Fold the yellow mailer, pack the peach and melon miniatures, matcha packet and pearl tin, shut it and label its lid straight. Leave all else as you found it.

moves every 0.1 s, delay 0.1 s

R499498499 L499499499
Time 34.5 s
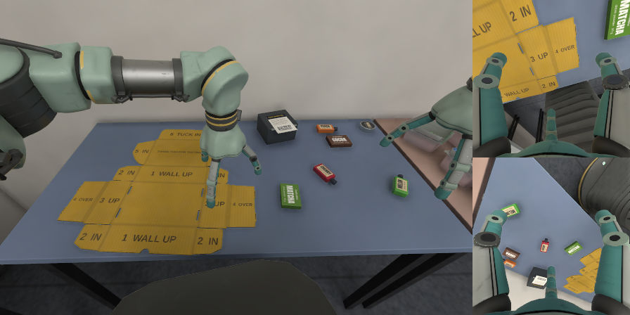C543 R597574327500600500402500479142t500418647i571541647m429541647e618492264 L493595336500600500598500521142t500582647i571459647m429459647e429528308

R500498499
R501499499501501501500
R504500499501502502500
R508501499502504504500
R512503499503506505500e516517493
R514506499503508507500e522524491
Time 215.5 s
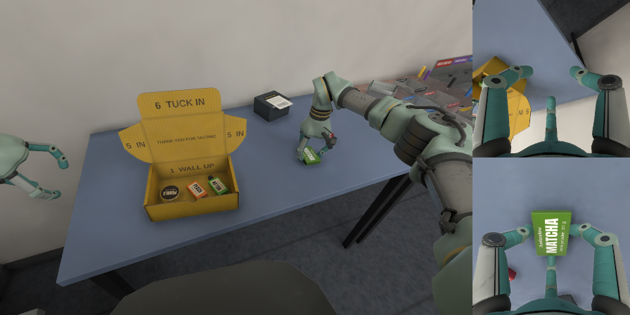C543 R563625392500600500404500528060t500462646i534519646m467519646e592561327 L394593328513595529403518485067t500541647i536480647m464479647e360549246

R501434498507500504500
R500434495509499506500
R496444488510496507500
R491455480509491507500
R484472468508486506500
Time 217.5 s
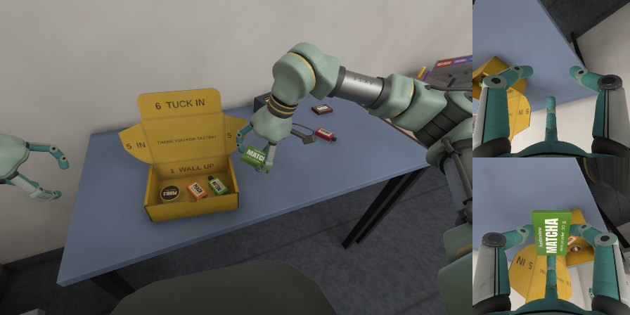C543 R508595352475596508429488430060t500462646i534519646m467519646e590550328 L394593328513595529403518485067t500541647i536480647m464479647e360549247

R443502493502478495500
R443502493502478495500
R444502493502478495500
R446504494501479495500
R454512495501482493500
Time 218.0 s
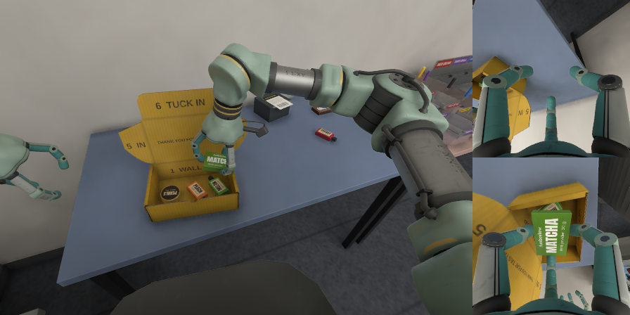C543 R483597349482598503456494410060t500462646i534519646m467519647e563546335 L394593328513595529403518485067t500541647i536480647m464479647e360549247

R465521497500486491500
R480533499499492489500
R491540501499497489500
R498540501499499491500
R500533500500500494500
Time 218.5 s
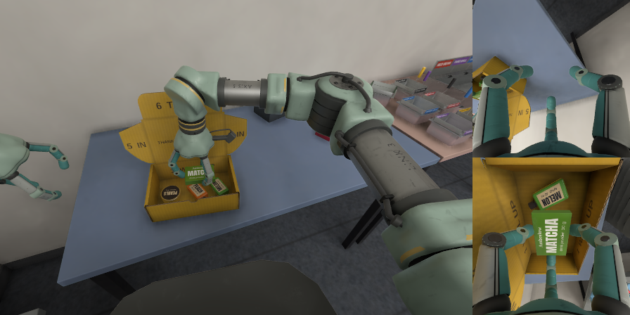C543 R473611349497600500468499405060t500462646i533519646m467519647e545549335 L394593328513595529403518485067t500541647i536480647m464479647e361549247

R501526500
R501521499
R501513499i493494498
R501505499
hold
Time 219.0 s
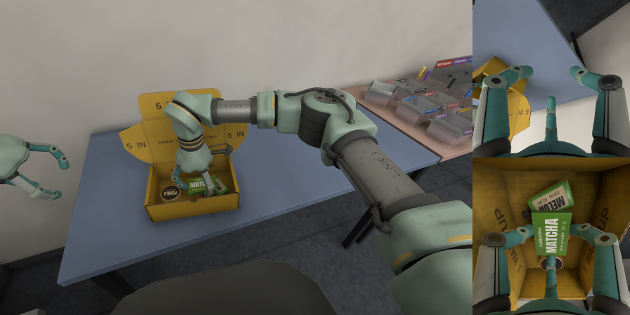C543 R473620349500600500468500405060t500462646i534519646m467519647e542554335 L394593328513595529403518485067t500541647i536480647m464479647e361549247

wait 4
R502498499
hold
hold
hold
Rt500505499i494496499m505497499 L507491518497503498500t500504500i503497500m497498500
Rt500502500i498499500m502499500 L512484536494506497500t500508500i507495500m493496500
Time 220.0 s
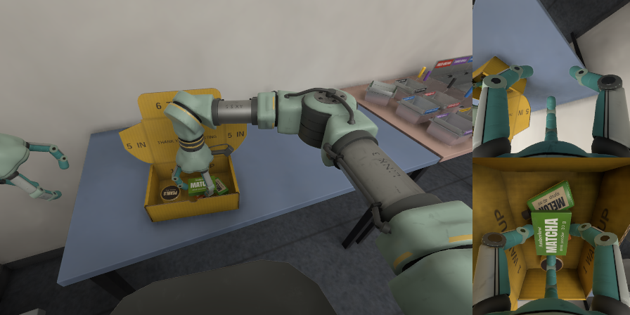C543 R474620349499600500468500405060t500462646i534519646m467519647e543554335 L394593328513595529403518485067t500541647i536480647m464479647e361549248

R501499500t500499500i501500500m499500500 L517478551492508496500
R502496500t500498500i502501500m498501500 L518478553491508496500
R502476499500500502500t500497500i503501500m497502500 L521478551491507495500i502499500
R502453497501500505500t500496500i504502500m496502500 L524480546492506496500
R502437496501500510500t500491500i507504500m492505500 L529483540493505496500
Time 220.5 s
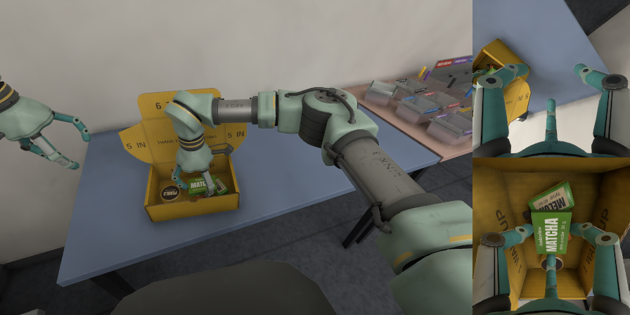C543 R474616349498600500468499405066t500459647i536520647m465520647e544550334 L401585349523596514403524493082t500549647i543475647m457476646e376541276

R506437495502501514500i506504500 L534486535493504498500
R521453499501507513500 L541489530493503498500
R538471504499515510500 L547492525493501499500
R550485507497520507500 L552494520493500499500
R552489507496522506500 L553496515493499500500
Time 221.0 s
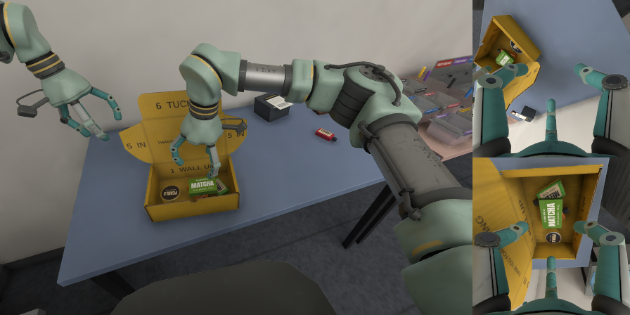C543 R481595350482598503458494409082t500451647i542524647m458524647e564545334 L418580364527596501404527495082t500549647i543475647m457475646e398535295

R552490506497522506500 L538497508
R552489506497522506500 L519499502
R552489506497521505500
R550489506496521505500
R551490506496521505500
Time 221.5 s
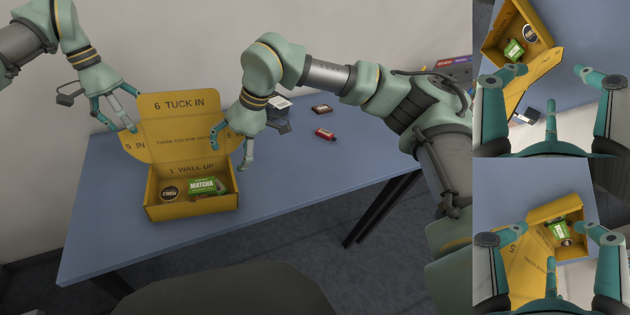C543 R504591353474596505431485429082t500451647i543524647m457525647e587547328 L429579368527596497404527493082t500549647i543475647m457475646e405534300

R551490508497522506500 L500499498
R548489510497520505500
R542488514496519504500
R531487523495515502500
R520487533494511501500
